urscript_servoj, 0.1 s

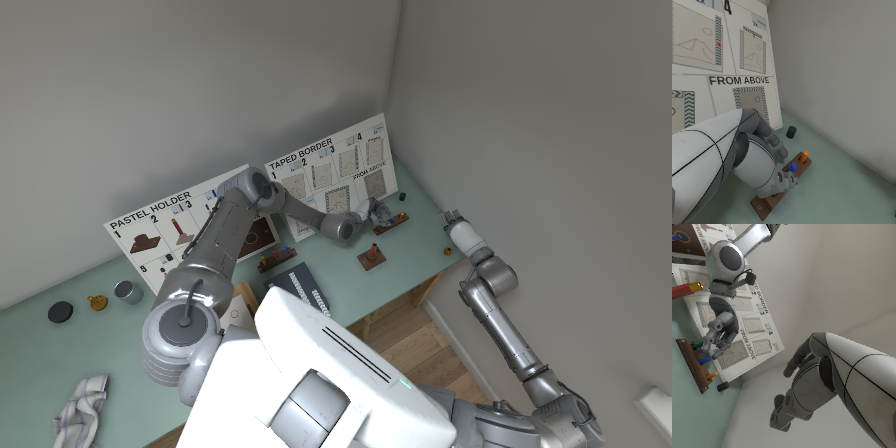R joints 13 43 -38 102 26 0 -16, 660 -197 172, 77 25 -58, 24 74 63, 16, tips 16 28 122, 17 74 124, 7 47 80, -11 44 71. L joints 69 25 -126 66 -38 -33 -143, 693 -22 49, 19 -74 -64, -97 -25 0, 13, tips 15 -30 135, 16 -71 135, 7 -47 80, -11 -44 71. Torso joints 822. Base. Camera 57 -23 1139, 46 13 -88, 28 -96 0
servoj([0.2209, 0.7527, -0.6684, 1.7881, 0.4539, 0.0083, -0.2753]) # right
rq_move(214) # right
set_thumb([0.016, 0.028, 0.122]) # right
set_index([0.017, 0.074, 0.124]) # right
set_middle([0.007, 0.047, 0.080]) # right
set_ring([-0.011, 0.044, 0.071]) # right
servoj([1.2051, 0.4349, -2.1956, 1.1557, -0.6657, -0.5804, -2.5004]) # left
rq_move(222) # left
set_thumb([0.015, -0.030, 0.135]) # left
set_index([0.016, -0.071, 0.135]) # left
set_middle([0.007, -0.047, 0.080]) # left
set_ring([-0.011, -0.044, 0.071]) # left
set_torso([0.822])
set_base([0.000, 0.000, 0.0000])

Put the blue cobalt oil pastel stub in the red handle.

servoj([0.2207, 0.7528, -0.6686, 1.7882, 0.4539, 0.0092, -0.2755]) # right
set_ring([-0.011, 0.043, 0.070]) # right
servoj([1.1906, 0.4014, -2.1941, 1.1116, -0.6576, -0.5732, -2.5010]) # left
rq_move(223) # left
set_thumb([0.015, -0.029, 0.135]) # left
set_index([0.016, -0.072, 0.135]) # left
set_middle([0.007, -0.047, 0.079]) # left
set_base([0.000, 0.000, 0.0001])
